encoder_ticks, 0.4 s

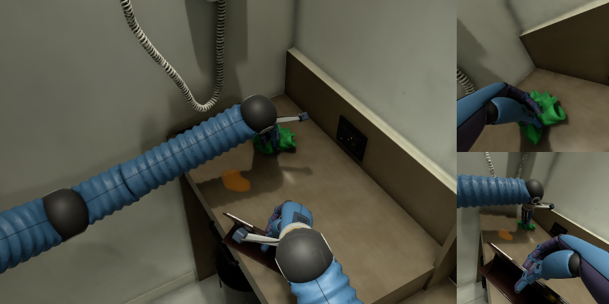R joints 10 55 -7 138 43 -72 58, 556 -297 86, 18 38 -91, 98 -11 15, 23, tips 15 14 145, 23 52 141, 6 53 142, -11 50 138. L joints 61 -8 -52 66 6 -86 80, 891 -228 26, 14 -22 -97, -90 -44 -3, 1, tips 11 -36 144, 23 -49 142, 6 -54 143, -10 -45 138. Torso joints 357. Camera 52 -406 846, 66 25 -71, 31 -95 -5
2167,2679,1970,3622,2542,1232,2709,23,15,14,145,23,52,141,6,53,142,-11,50,138,2742,1962,1459,2794,2120,1064,2958,1,11,-36,144,23,-49,142,6,-54,143,-10,-45,138,357

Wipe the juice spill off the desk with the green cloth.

2167,2679,1969,3621,2542,1231,2710,8,15,18,145,23,52,141,6,50,141,-10,48,137,2663,1885,1622,2794,1950,1068,2843,0,19,-82,131,18,-27,130,6,-37,135,-10,-39,135,357
